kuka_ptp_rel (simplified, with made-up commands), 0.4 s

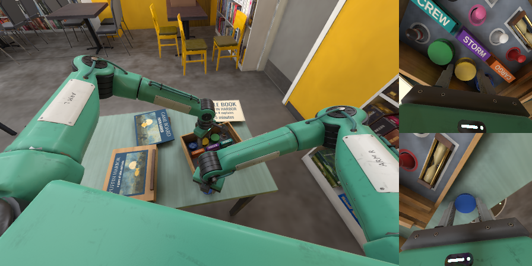R joints 81 10 -115 119 -112 72 -54, 333 28 15, 0 0 -100, -19 -98 0, 46. L joints 91 25 -116 98 87 -65 -42, 555 87 41, 0 0 -100, -90 44 0, 54. Torso joints 656. Base. Camera 131 17 640, 61 14 -78, 22 -98 0

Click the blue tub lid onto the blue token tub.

R: PTP_REL {A1 1.09, A2 0.16, A3 1.01, A4 0.92, A5 1.34, A6 0.66, A7 0.11}
R: GRIP(40.9)
L: PTP_REL {A1 5.04, A2 1.24, A3 1.76, A4 2.79, A5 4.35, A6 -3.23, A7 -0.37}
SET_torso({t1 1.3})
